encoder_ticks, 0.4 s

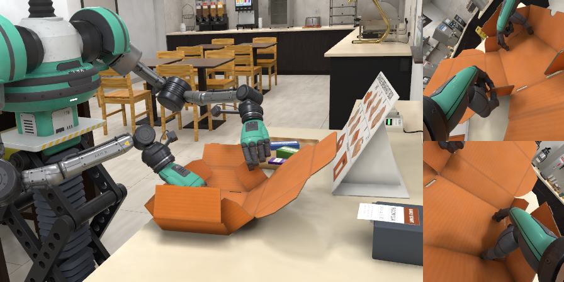R joints 20 23 -47 108 1 -77 50, 449 -48 16, 3 2 -100, 100 3 3, 87, tips 15 -5 124, 24 97 126, 7 98 125, -10 40 66, -21 39 60. L joints 33 36 -31 86 75 -65 -56, 527 157 64, 16 -8 -98, -31 94 -12, 0, tips 17 -37 106, 19 -52 108, 6 -44 71, -10 -40 63, -21 -39 56. Torso joints 354. Base. Camera 943 -921 495, -43 86 -28, 90 43 -5
2278,2304,1516,3274,2059,1176,2615,87,15,-5,124,24,97,126,7,98,125,-10,40,66,-21,39,60,2423,2456,1696,3025,2905,1312,1405,0,17,-37,106,19,-52,108,6,-44,71,-10,-40,63,-21,-39,56,354,0,0,2048

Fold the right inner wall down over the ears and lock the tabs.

2275,2306,1514,3253,2067,1192,2610,73,11,5,125,24,98,126,8,95,126,-9,40,66,-21,39,59,2437,2438,1685,3016,2890,1312,1419,0,20,-56,95,24,-34,94,6,-44,66,-10,-40,60,-21,-39,54,354,0,0,2048
